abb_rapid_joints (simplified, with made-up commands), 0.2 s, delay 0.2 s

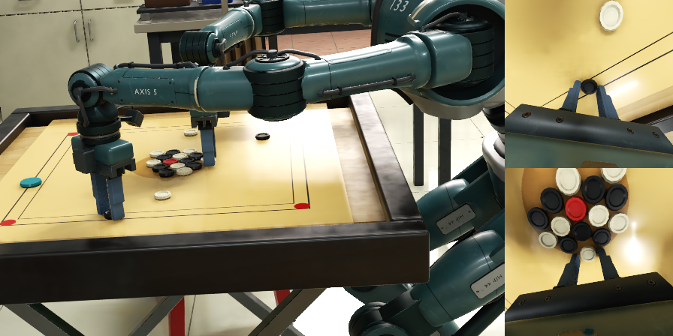R joints 89 13 -91 84 -91 89 -109, 475 -4 14, 0 0 -100, 0 -100 0, 35. L joints 88 25 -89 48 88 -89 -111, 623 239 14, 0 0 -100, -71 71 0, 30. Torso joints 163. Base. Camera 330 1510 527, 4 -94 -34, -100 -2 -7
T_ROB_R: MoveAbsJ [88.6,13.1,-90.9,83.6,-91.1,88.8,-109.4], v10, fine, tool0;
T_ROB_R: g_MoveTo 35.3;
T_ROB_L: MoveAbsJ [88.0,24.8,-89.0,48.5,88.4,-88.9,-111.3], v10, fine, tool0;
T_ROB_L: g_MoveTo 30.4;
Set_torso [162.7];
Set_base [0.0,0.0,0.0];

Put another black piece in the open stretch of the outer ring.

T_ROB_R: MoveAbsJ [88.6,13.6,-90.9,86.2,-91.2,88.8,-107.2], v60, fine, tool0;
T_ROB_R: g_MoveTo 37.2;
T_ROB_L: MoveAbsJ [88.6,24.9,-88.7,48.7,88.5,-89.6,-111.2], v20, fine, tool0;
T_ROB_L: g_MoveTo 29.2;
